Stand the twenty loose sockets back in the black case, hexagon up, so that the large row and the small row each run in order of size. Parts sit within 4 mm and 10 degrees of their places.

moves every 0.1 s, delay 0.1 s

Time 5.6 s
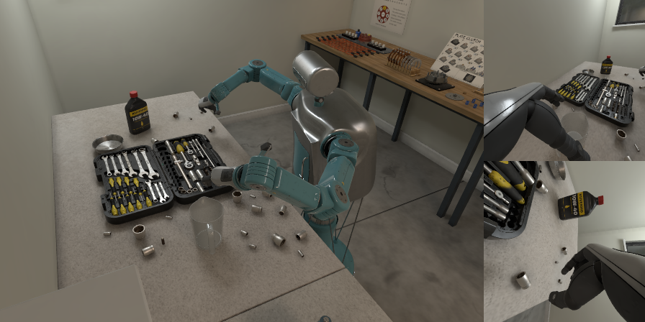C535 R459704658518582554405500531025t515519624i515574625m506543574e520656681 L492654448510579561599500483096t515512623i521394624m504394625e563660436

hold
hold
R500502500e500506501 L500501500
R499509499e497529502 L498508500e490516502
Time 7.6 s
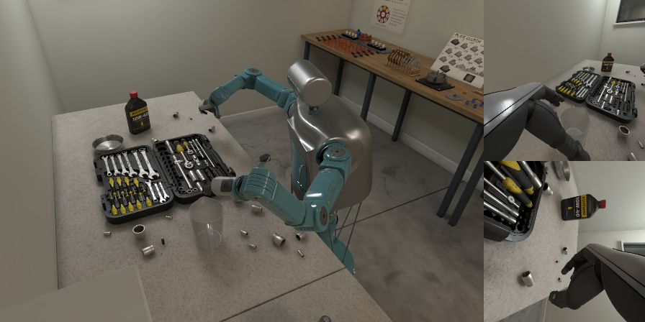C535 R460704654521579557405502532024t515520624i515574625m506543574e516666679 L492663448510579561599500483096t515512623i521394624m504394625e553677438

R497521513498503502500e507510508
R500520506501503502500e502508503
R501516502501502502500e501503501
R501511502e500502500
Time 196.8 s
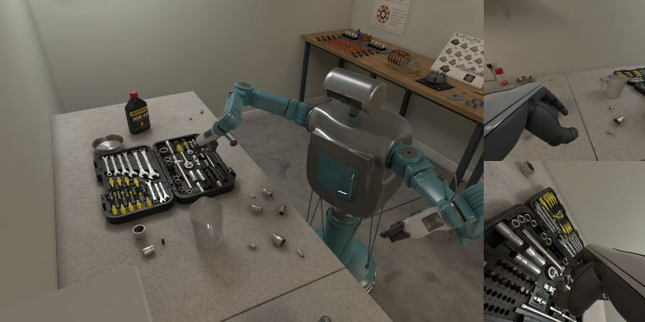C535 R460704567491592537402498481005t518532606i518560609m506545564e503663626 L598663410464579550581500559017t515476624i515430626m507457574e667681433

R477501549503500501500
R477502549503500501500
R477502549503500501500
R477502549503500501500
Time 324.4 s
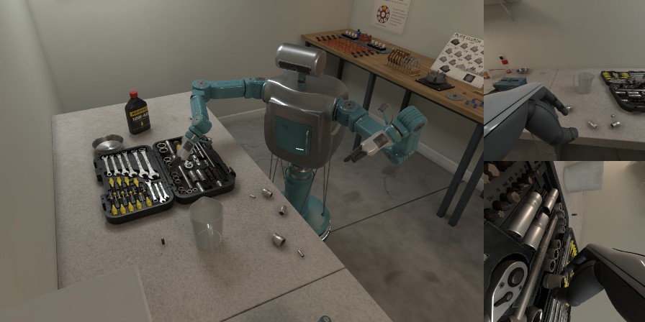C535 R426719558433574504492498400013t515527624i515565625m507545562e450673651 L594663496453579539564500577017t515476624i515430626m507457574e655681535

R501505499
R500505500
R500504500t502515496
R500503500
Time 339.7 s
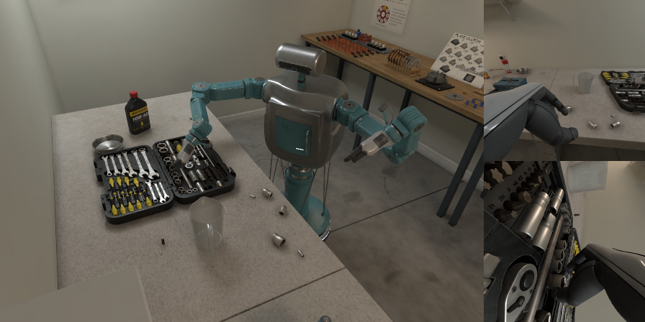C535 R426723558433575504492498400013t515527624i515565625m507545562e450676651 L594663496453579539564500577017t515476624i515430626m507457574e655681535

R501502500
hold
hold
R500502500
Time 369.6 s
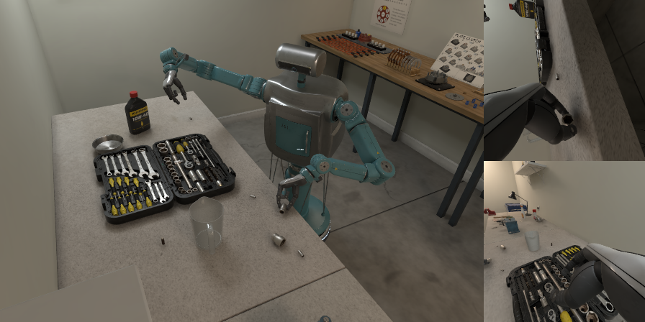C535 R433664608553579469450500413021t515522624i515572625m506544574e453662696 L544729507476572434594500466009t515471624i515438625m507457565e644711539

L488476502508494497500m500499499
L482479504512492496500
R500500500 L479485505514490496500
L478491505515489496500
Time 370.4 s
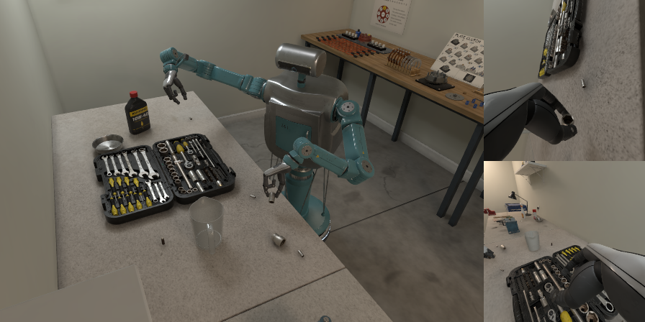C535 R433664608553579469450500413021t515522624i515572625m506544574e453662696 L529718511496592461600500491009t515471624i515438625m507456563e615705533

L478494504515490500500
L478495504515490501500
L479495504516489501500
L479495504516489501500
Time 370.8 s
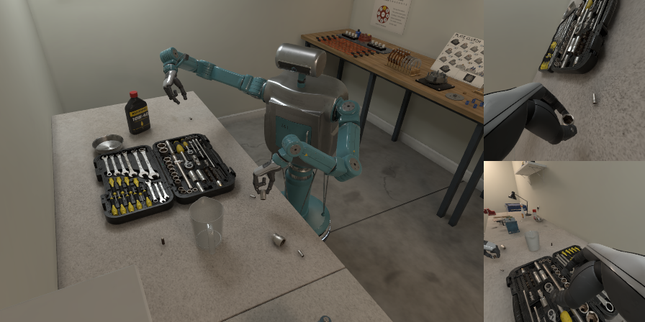C535 R433664608553579469450500413021t515522624i515572625m506544574e453662696 L520716513501599483600500506009t515471624i515438625m507456563e603702534

L479495504515489502500
L480495504515489503500
L480495503515489504500
L480495503515489504500
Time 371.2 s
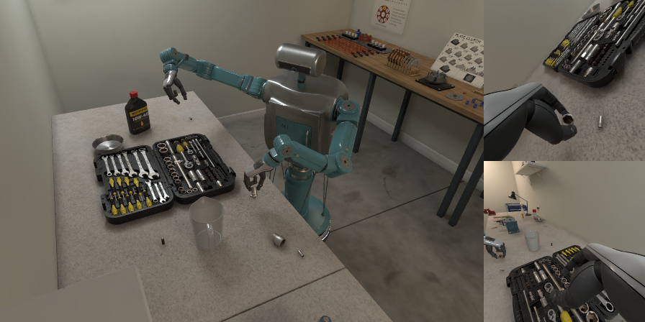C535 R433664608553579469450500413021t515522624i515572625m506544574e453662696 L511714516499600506598500522009t515471624i515438625m507456563e595700536

L480496504515489505500
L480496505515489505500
L480496504515490506500
L480496504515490507500
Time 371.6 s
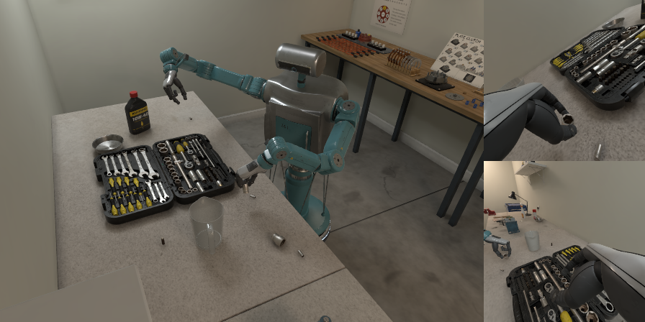C535 R433664608553579469450500413021t515522624i515572625m506544574e453662696 L503712518489596527593500537009t515471624i515438625m507456563e589699539

L481497504514489507500
L481497505514489507500
L481496505514489508500
L481497505513489508500
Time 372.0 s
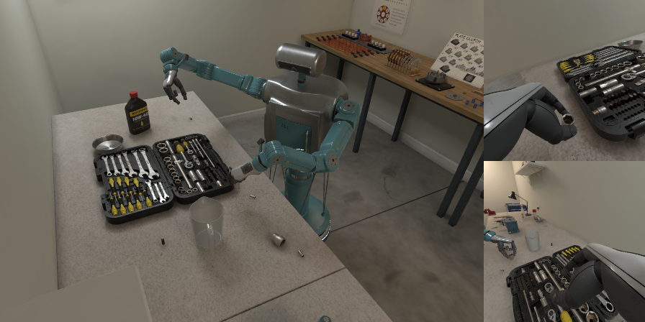C535 R433664608553579469450500413021t515522624i515572625m506544574e453662696 L494710521474586544586500551009t515471624i515438625m507456563e585701542

L483497504511490508500
L485498505510491508500
L488498504508493507500
L492499502505496504500
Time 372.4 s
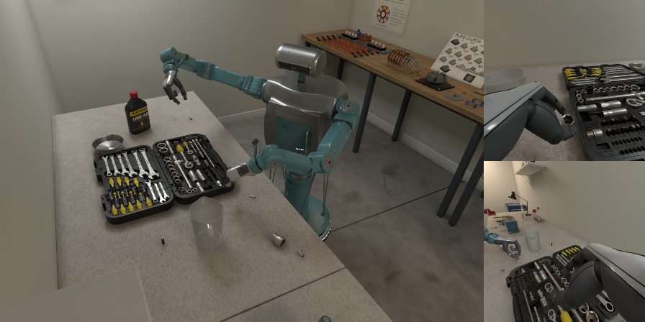C535 R433664608553579469450500413021t515522624i515572625m506544574e453662696 L486709523458574552578500562009t515470624i515438625m507456563e583705544

L497499501502498502500
hold
hold
hold
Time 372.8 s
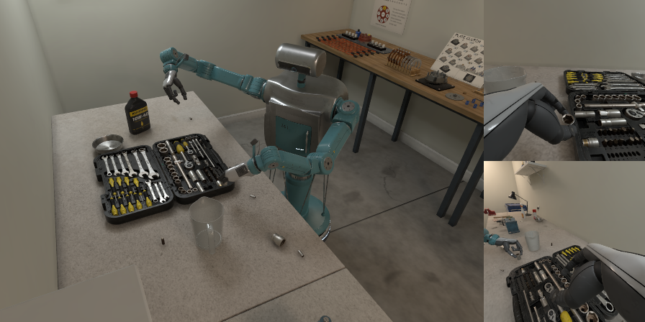C535 R433664608553579469450500413021t515522624i515572625m506544574e453662696 L485708523455571553576500565009t515470624i515438625m507456563e583706545

B501500499
B508501490
B520501473
B533501456
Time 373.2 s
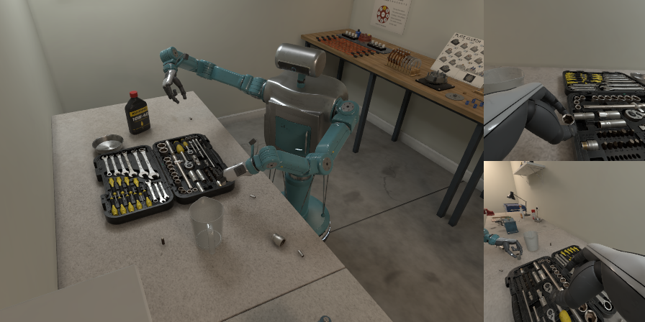C535 R430663611552579467447500415021t515522624i515572625m506544574e453662698 L478708524456571555579501562009t515471624i515438625m507456563e577706542

B542502444
B545502441
B542502446
B533501457
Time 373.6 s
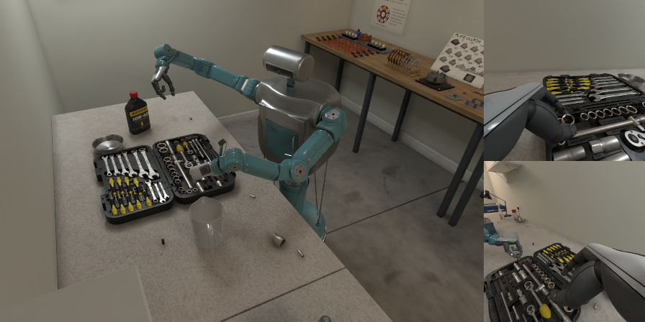C535 R412664622546579459433500426021t515522624i515572625m506544574e451662705 L446709529467572561588500547009t515470624i515438625m507456563e546706530

B519501474
hold
hold
hold
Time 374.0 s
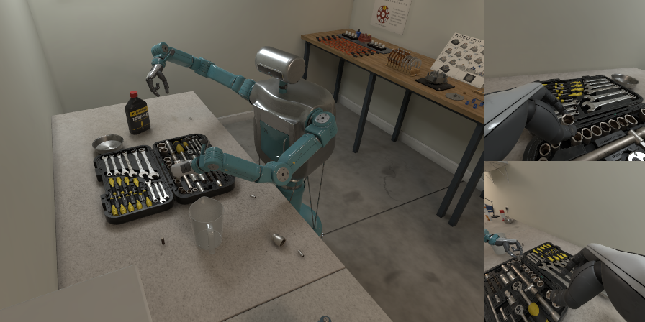C535 R409664627544579457430500429021t515522624i515572625m506544574e450662707 L438708531469572563590501543009t515470624i515438625m507456563e538706528

hold
hold
hold
L499506501
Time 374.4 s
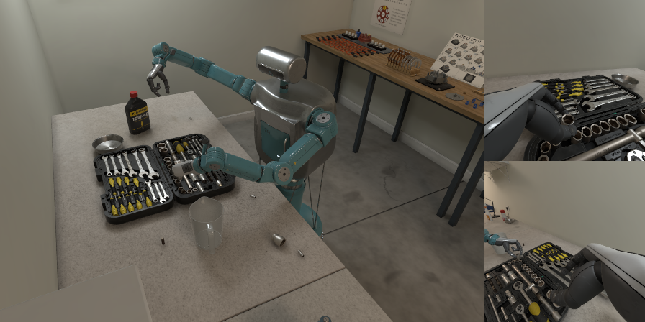C535 R409664627544579457430500429021t515522624i515572625m506544574e450662707 L438708531469572563590500543009t515470624i515438625m507456563e538706528

L497512501
L497515501
L499512501500501499500
L499509501
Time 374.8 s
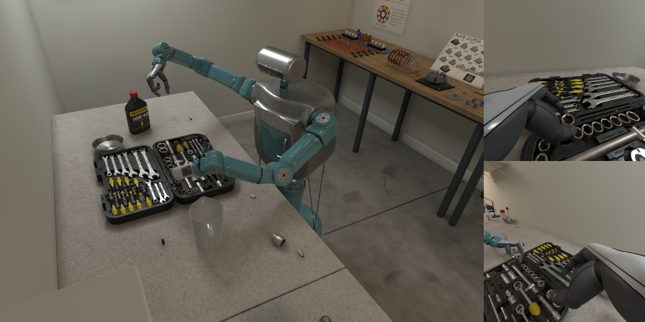C535 R409664627544579457430500429021t515522624i515572625m506544574e450662707 L437714532470572563590500543009t515470624i515438625m507456563e538708529

L499507500
hold
hold
L500500500
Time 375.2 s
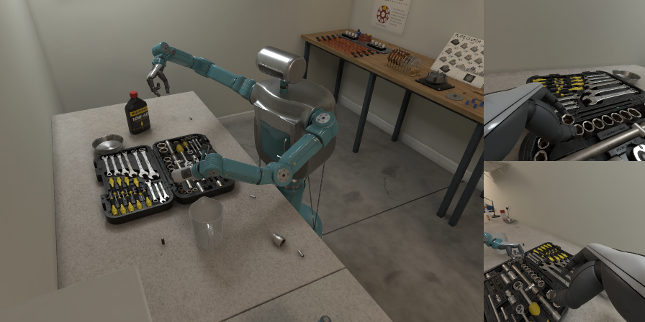C535 R409664627544579457430500429021t515522624i515572625m506544574e450662707 L436716532471572563590500543009t515470624i515438625m507456563e538708529

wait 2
L500501500
L500503500
L500505500
L500505500
L500505500
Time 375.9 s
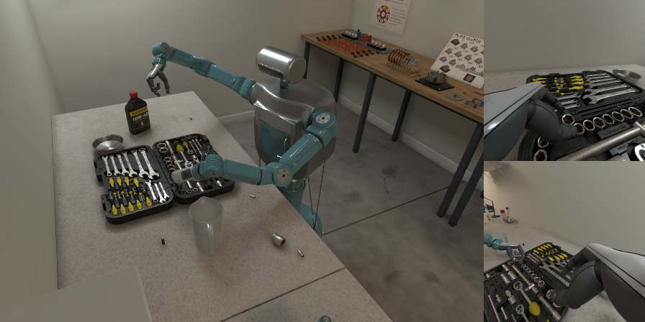C535 R409664627544579457430500429021t515522624i515572625m506544574e450662707 L436717532471572563590500543009t515470624i515438625m507456563e538709529

L500505500501499500500
L500505500
L500505500500500500500
L500505500
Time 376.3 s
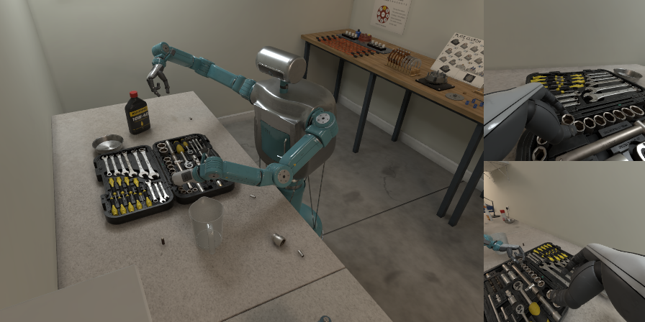C535 R409664627544579457430500429021t515522624i515572625m506544574e450662707 L436720532470571563590499543009t515470624i515438625m507456563e539710530

L500505500
L500504500
L500503500
L500503500
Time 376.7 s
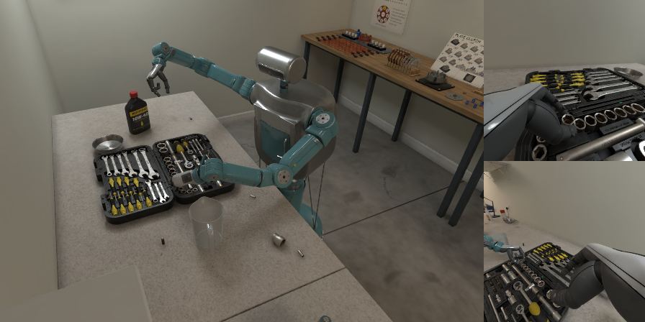C535 R409664627544579457430500429021t515522624i515572625m506544574e450662707 L436721532470571563590499543009t515470624i515438625m507456563e539711530

L500503500
L500502500
L500502500
L500502500
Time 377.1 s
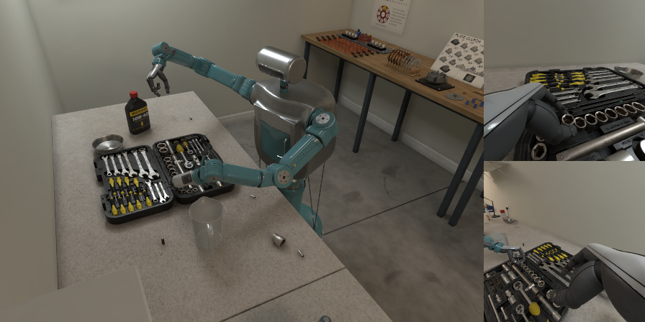C535 R409664627544579457430500429021t515522624i515572625m506544574e450662707 L436722532470572563590499543009t515470624i515438625m507456563e539711530

hold
hold
Lt501491498i501509498
Lt500498500i500502500
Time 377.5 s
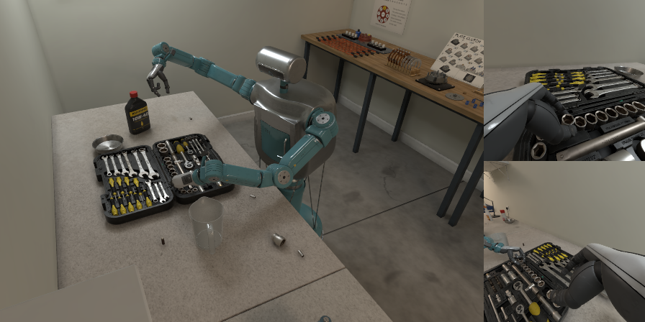C535 R409664627544579457430500429021t515522624i515572625m506544574e450662707 L436723532470572563590499543009t515471624i515438625m507456563e539711530

Lt500501500i500499500
Lt500501500i500498500
Lt500501500i500497500
Lt501502500i500497500
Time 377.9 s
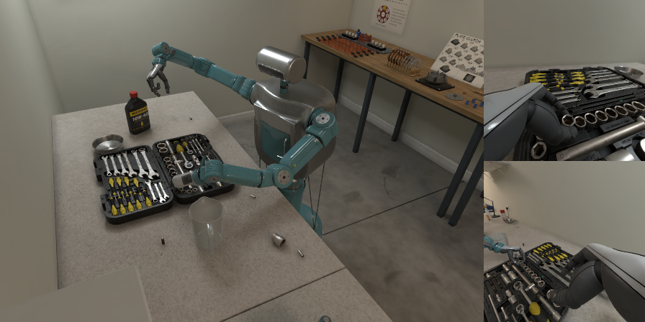C535 R409664627544579457430500429021t515522624i515572625m506544574e450662707 L436723532470572563590499543013t515473624i515436625m507456563e539711530

Li500497500
Lt500501500
hold
hold
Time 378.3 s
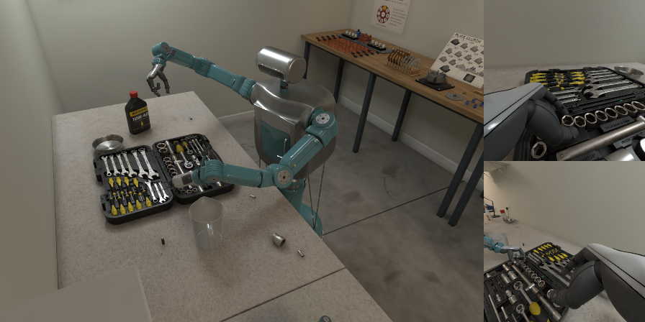C535 R409664627544579457430500429021t515522624i515572625m506544574e450662707 L436723532470572563590499543015t515475624i515433625m507456563e539711530

hold
hold
hold
hold
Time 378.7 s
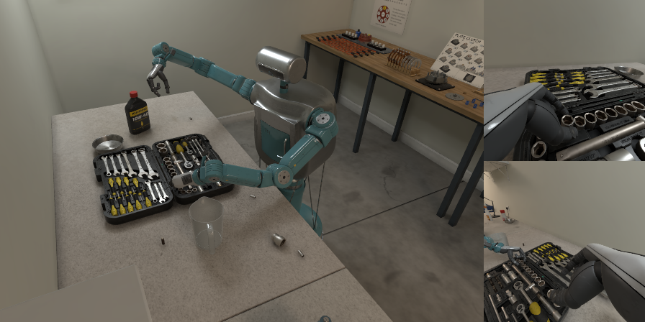C535 R409664627544579457430500429021t515522624i515572625m506544574e450662707 L436723532470572563590499543015t515474624i515433625m507456563e539711530

Li500500499
hold
hold
Li500501500
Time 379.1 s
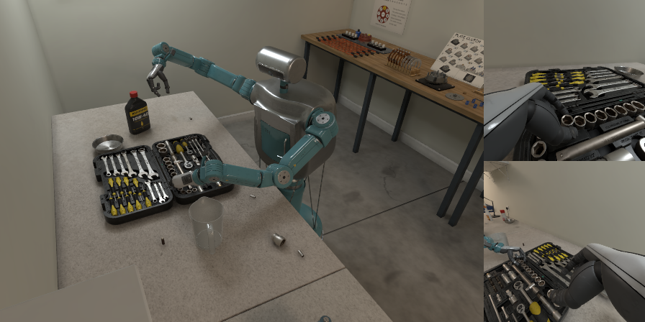C535 R409664627544579457430500429021t515522624i515572625m506544574e450662707 L436723532470572563590499543015t515474624i515433624m507456563e539711530

hold
hold
L500499500
L500498500
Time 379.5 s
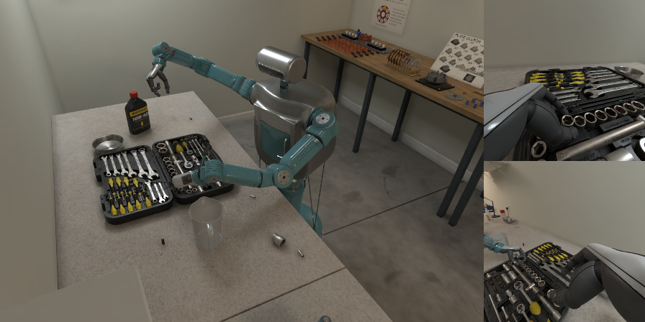C535 R409664627544579457430500429021t515522624i515572625m506544574e450662707 L436723532470572563590499543015t515474624i515434625m507456563e539711530

L499497500
hold
L499500500
hold
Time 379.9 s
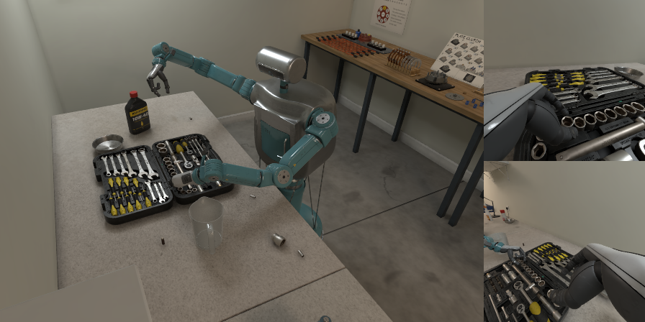C535 R409664627544579457430500429021t515522624i515572625m506544574e450662707 L436722532470572563590499543015t515474624i515434625m507456563e539710530

hold
Li500499501m500500502
Li500498501m500501506
L499500499m500502507
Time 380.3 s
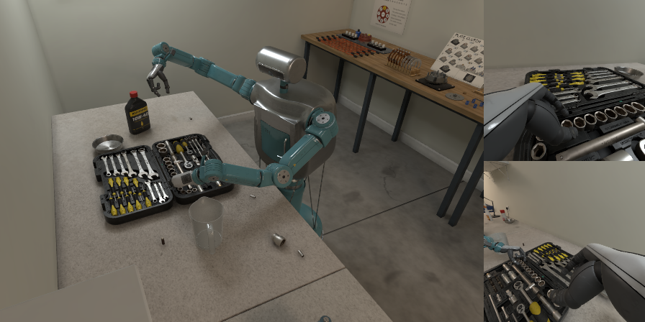C535 R409664627544579457430500429021t515522624i515572625m506544574e450662707 L436722532470572563590499543015t515474624i515433625m507456565e539710530

L498500499m499501507
Lm499500505
hold
hold
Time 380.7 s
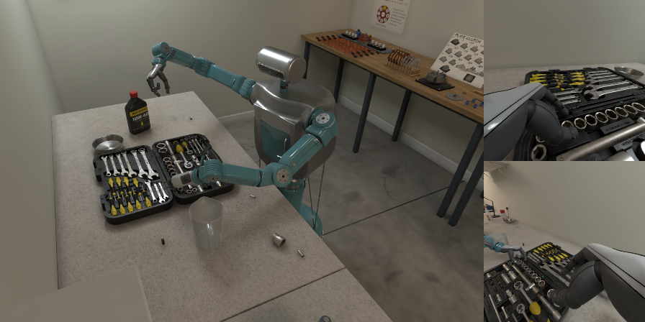C535 R409664627544579457430500429021t515522624i515572625m506544574e450662707 L435722532470572563590499543015t515474624i516432626m506457572e538710531

L504491498m500499502
L510483496499499499500
L521480493497498498500
L532483489495498498500t500502500i499498500e524504478
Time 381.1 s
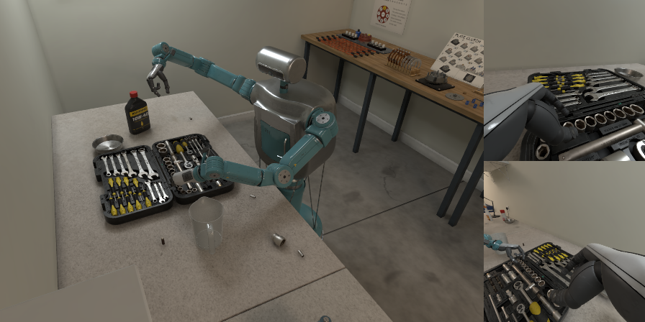C535 R409664627544579457430500429021t515522624i515572625m506544574e450662707 L440717530470573561590499544016t515474624i516432626m506456574e541710528

L542490486494498497500t500508500i499492500e534506472
L549497485493498496500t500511500i499489500e539508474
L552500484493497496500i500491500
L552501483493497496500
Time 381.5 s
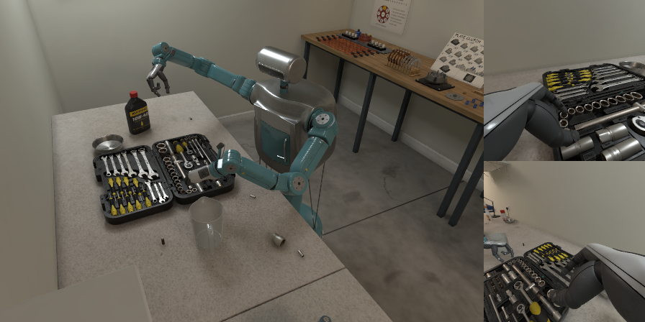C535 R409664627544579457430500429021t515522624i515572625m506544574e450662707 L459714524471580552588500548030t515483625i515422626m506456574e556714518

L552502483493497495500
L552502483493498495500
L553501483493498495500
L553501483493497495500
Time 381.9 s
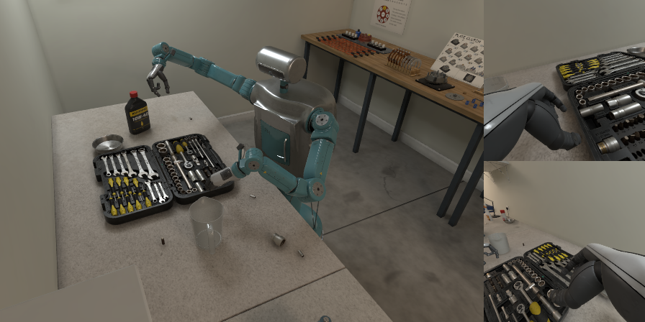C535 R409664627544579457430500429021t515522624i515572625m506544574e450662707 L481715517474587542585500552032t515485624i515421626m506456574e574716512

L552502482493497495500
L551502481494497495500
L550502478495497496500
L548502474497497498500
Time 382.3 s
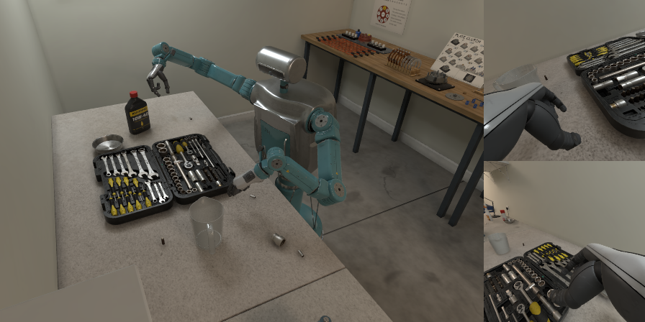C535 R409664627544579457430500429021t515522624i515572625m506544574e450662707 L503716509478592533583500556032t515485624i515421626m506456574e593714508

L543503466501497500500
L538503460505497503500
L534503455507497505500
L532503453508496506500
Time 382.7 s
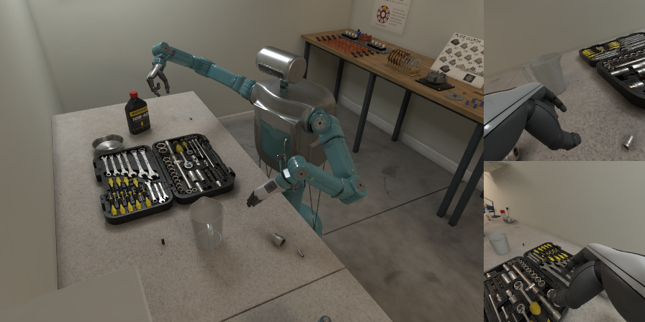C535 R409664627544579457430500429021t515522624i515572625m506544574e450662707 L519717493473589536580500560032t515485624i515421626m506456574e611711510

L530504452509496506500
L530504453509496506500
L530504453508496507500
L531504453508496507500
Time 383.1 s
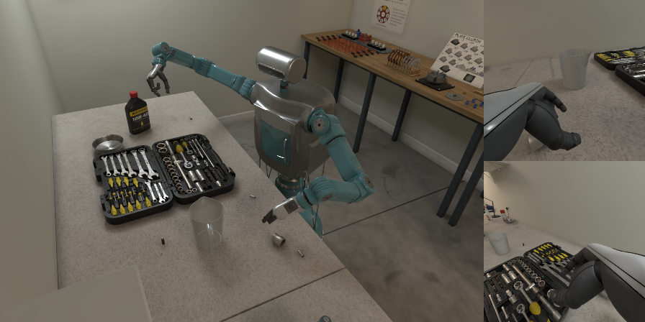C535 R409664627544579457430500429021t515522624i515572625m506544574e450662707 L532718474462581545577500564032t515485624i515421626m506456574e617710512

L529504455507497506500
L526503459507497506500
L521503466506497505500
L517503473504497503500
